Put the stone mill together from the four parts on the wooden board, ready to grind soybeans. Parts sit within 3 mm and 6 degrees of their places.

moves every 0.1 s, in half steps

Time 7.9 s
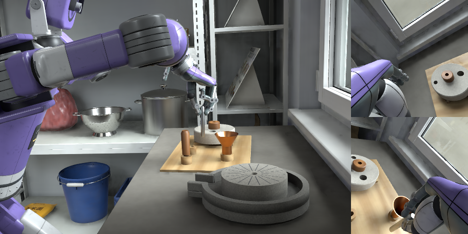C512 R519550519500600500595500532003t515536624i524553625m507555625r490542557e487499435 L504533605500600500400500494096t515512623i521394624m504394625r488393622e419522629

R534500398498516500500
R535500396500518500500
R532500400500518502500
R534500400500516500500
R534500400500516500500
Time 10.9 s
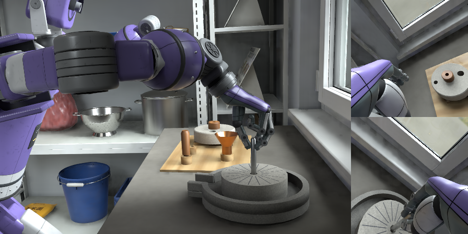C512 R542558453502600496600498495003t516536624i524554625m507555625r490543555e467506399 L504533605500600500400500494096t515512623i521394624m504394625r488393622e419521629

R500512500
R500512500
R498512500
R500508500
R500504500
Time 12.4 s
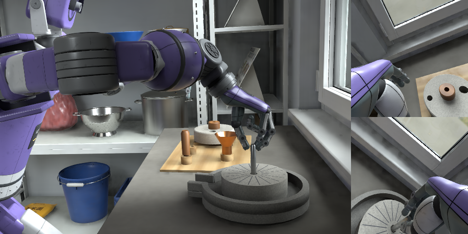C512 R542556454502600496600497495012t516532624i524558625m507559625r490543556e467507399 L525552601499598479400499498093t515507624i521400625m504399625r488399622e433535622

R499444524502500500500t499485500i500517500m500515500r500497506 L559576494484502499500
R497452544504500500500t499482500i499519500m500518500r500498508 L540578496490502497500
R494470570506498500500t499481500i499518500m500518500e526478532 L520570499
R492486590508498500500t500481500i500518500m500518500r500500504e535478544 L508560499498500498500
R492496600510498501500t500482500i500518500m500517500 L502538500
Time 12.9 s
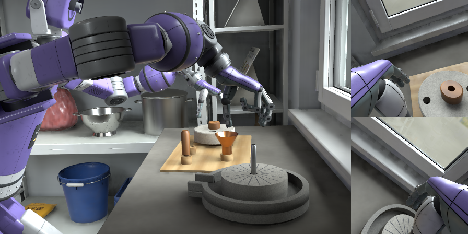C512 R541548470502600501600498495068t515505624i524587626m507587625r490540565e472501406 L533570600500596472400500500093t515507624i521400625m504400625r488399622e438544617

R491498608510498501500t500484500i500515500m500516500r500500502 L500520500
R489502610510498501500t500491500i500510500 L500508500
R491502608510498501500t500497500
R491500608510498501500
R491500606510498501500
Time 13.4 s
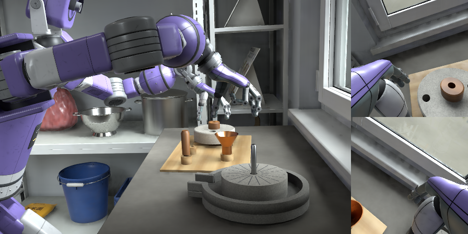C512 R538548500501599510600499497092t515493624i524600626m507600625r490540566e483501423 L533572600500596472400500500093t515507624i521400625m504400625r488399622e437545617

R489500606510498501500
R491500606510498499500
R491500608510498499500e521498581
R491502608510498501500
R489510606510498501500
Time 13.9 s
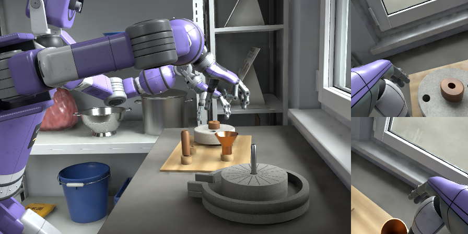C512 R536548529500598519600500499092t515493624i524600626m507600625r490540566e489501444 L533572600500596472400500500093t515507624i521400625m504400625r488399622e437545617

R490522602510498499500
R492538598510498499500
R494554590508498499500
R493568576508498500500
R494576564506500500500
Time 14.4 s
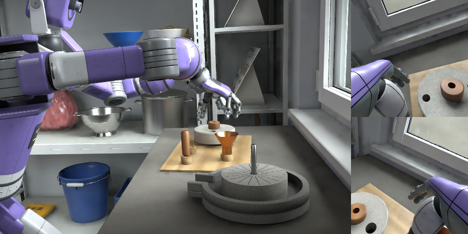C512 R533561553499597526600501500092t515493624i524600626m507600625r490540566e491509465 L533572600500596472400500500093t515507624i521400625m504400625r488399622e437545617

R498566538504500498500
R499556520e497542516
R500536504e500536504
R500516500e500524500
R500504500
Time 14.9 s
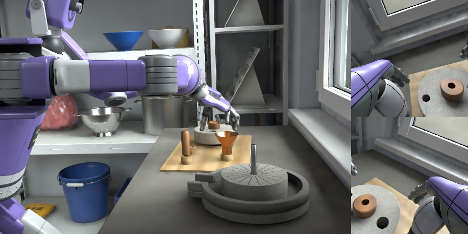C512 R533572557500596527600500500092t515493624i524600626m507600625r490540566e490518470 L533572600500596472400500500093t515507624i521400625m504400625r488399622e437546617

hold
hold
hold
R498514502502500502500t500505500i500496500m500495500 L498514500t500494500i500505500m500505500r500505500
R498530504504500502500 L498528500498500500500
R498540506506500500500t500504500i500497500m500495500 L500540496494500500500i500505500m500505500r500505500
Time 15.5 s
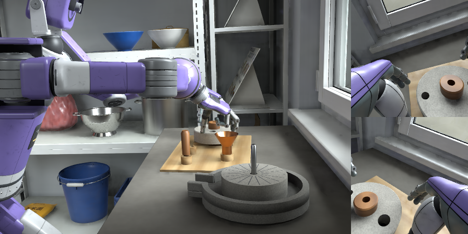C512 R533575557499596529600501500084t515497625i524597626m507597625r490540566e490521470 L533575600500596472400500500084t515502624i521404625m504403625r488403622e436547617

R499540510508500499500t500504499i500497499m500495500e494540496 L500542492492500500500t500495500i500505500m500505500r500505500
R499534516516500501500t500504500i500497500m500495500 L499536482486500501500t500495500i500505500m500505500r500505500
R501524524522500501500t500505500i500496500m500495500 L499524476480498501500t500495500i500505500m500505500r500505500
R500514532520500499500t500506500i500495500m500495500 L500512468480500499500t500495500i500505500m500505500r500505500
R500506538516500499500t500501500i500501500m500495500 L500506460482500499500t500499500i501500500m500505500r500505500
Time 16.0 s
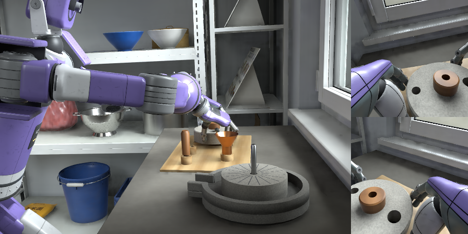C512 R533582562500591541600501500076t511500624i523594625m507589625r490540566e489530470 L533582596501591459400500499074t512498624i519408625m504411625r488410622e435551615

R495500544512500499500i501500500m500495500 L501504454m500505500r500505500
R493500546t509502501m500495500 L499504452t508498501i503503501m500505500r500505500
R492502540t513507502i503494501m500498500 L499506458t512495502i504507502m501501500r500502500
R488502533504496500500t516517503i502489502m501493499r500500498 Lt514486503i504512502m502503500
R488500529t518526504i502484503m502488499r500500497 L498506464t515478502i504518502m503506499
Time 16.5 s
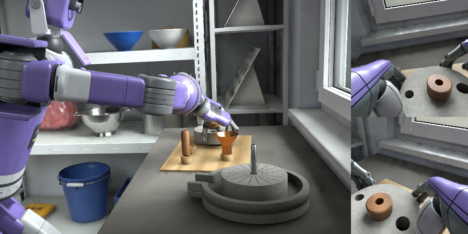C512 R534582566500590544600501499083t496497621i521601624m504589625r490540566e488530473 L533581592502590457400500497078t499500622i516400624m501412625r488416622e435552614

R488494529t519528503i502482503m502487499 L498500466t516474501i504520502m503508499
R488480527t519528503r500500497 L498484466
R486460527i502483502r500500497 L500466466
R486434525 L500442464t517476502
R487416521r500500497 L498426462
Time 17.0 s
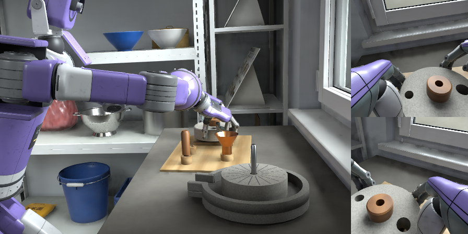C512 R535577566500590544600501498082t493498620i520600624m503589626r490541561e489527472 L533576592501590457400499496077t497498622i515401624m501411625r488416622e436550615

R487414509 L499422448494508500500
R491414491 L502422432
R492416467506496500500r500501498 L506422408494510500500
R491416449506498500500 L507422390494512500500
R492420439 L505428380496512500500
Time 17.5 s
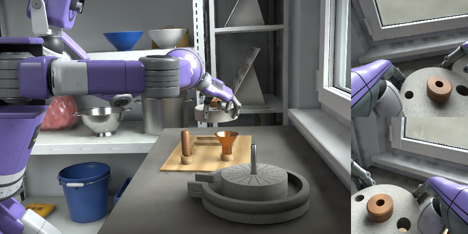C512 R535558554501590544600501496081t493498620i520600624m503589626r490541558e491518460 L535557580500590456400499498077t497498622i515401624m501411625r488416622e443546614

R494426436504496500500r500501498 L506434376496512500500e560486468
R494438432504496500500e496488430 L506446372
R494452428504496500500 L506458368494512500500
R495468426504498500500 L506474366
R497478422 L506484364496512500500
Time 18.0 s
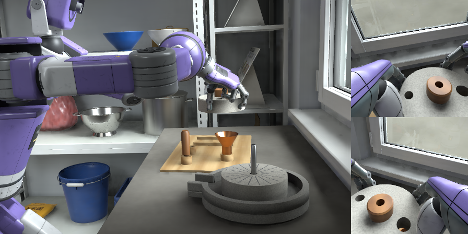C512 R537547528502590543600501492081t493498620i520600624m503589626r490542556e489514437 L537546554498590456400498501077t496498621i515401624m501411625r488416622e457543604

R497484426506496500500 L504490368496512500500
R497486424506496500500 L502490366494512500500
R497488424504496500500 L502492366494512500500
R497486424504496500500 L502492364496512500500
R499486426506496500500 L504490366
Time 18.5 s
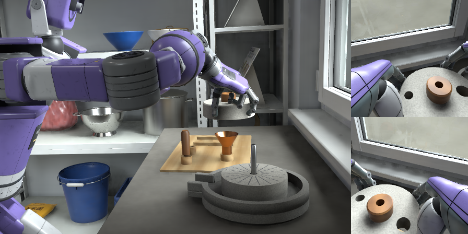C512 R539547501503590544599503488081t494499621i519600624m503589626r490542556e480515415 L540546527495590457400497505077t495498621i515401624m501411625r488416622e469544590

R499486424506496498500 L502490364496510500500
R499488426504496498500 L502490368494512500500
R499486426504496500500 L500490368
R499486424 L500490366496510500500e533480416
R501486426504496498500 L500488368496510500500
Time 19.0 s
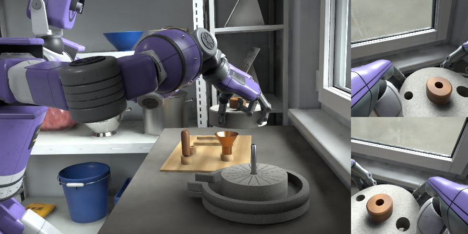C512 R540547476503590544599504485081t494499621i519601624m503589626r490542556e467516398 L543546502493590457400496508077t495498621i515402624m501412625r488416622e478541571

R501488424504496498500e454492461 L500488366494510498500
R500488428506496498500 L500488370494510498500
R502486430506496498500 L498488372496510500500
R502486438504496498500 L497486380e511462417
R501486458 L494488397494508498500e510458438
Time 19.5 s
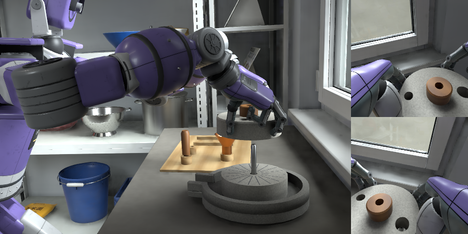C512 R542547449504590544598505482081t495499621i519601624m503589626r490542556e453516388 L546547475490590458401495512076t494498621i515402624m502412625r488416622e483534550

R499488480504494496500 L493488421494508498500e507462458
R500492500 L490490441e504472470
R499494516 L489494457e501484482
R498496526 L488496467e503486490
R498496532 L488496473e502490492
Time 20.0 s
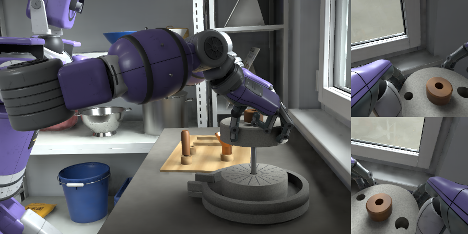C512 R542548439505590544598504481081t496499621i519601624m503589626r490542556e450516386 L547548465490590458401496514076t494499621i516403624m502412625r488416622e484529547

hold
L486488473
hold
hold
R498492532506488496500 L484490473496500498500
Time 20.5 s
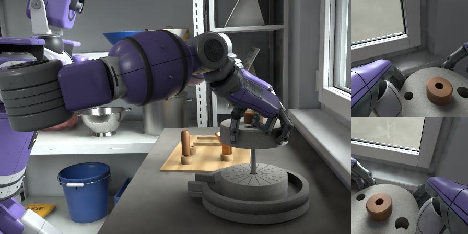C512 R542549439505590543598504481081t496499621i519601624m503589626r490542556e450516386 L547549465490590457401496514076t494499621i516403624m502412625r488416622e484529547

R500496532506484494500 L482494475496494498500e502492496
R498498532506484496500 L482496473e502488498
R498498532 L486496473496502498500e502488494
R496498532 L486498473
R496500532 L488500473
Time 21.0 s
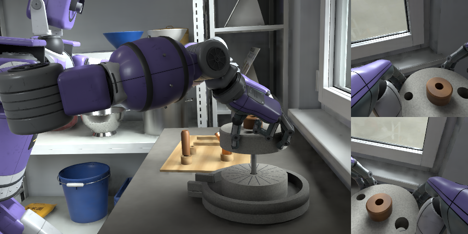C512 R542551439504590544599503485080t496499621i519601624m503589626r490542556e450517386 L546551465494591458400497509076t493499621i516403624m502412625r488416622e484528549

R496500532 L488498473
R498498532 L488496473
R496494532 L488494473
hold
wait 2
R498490532 L488490473
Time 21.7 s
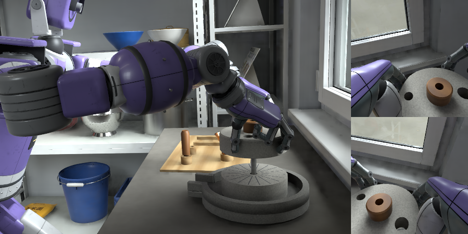C512 R542554439504589544599503485080t496500621i519601624m503589626r490542556e449518386 L546553465494590458400497509076t493499621i516403624m502412625r488416622e484529550

R498494532 L488494473
R498504532 L488504473
R498512532 L488512473
R498520532 L488520473
R498524532 L488522473496504500500
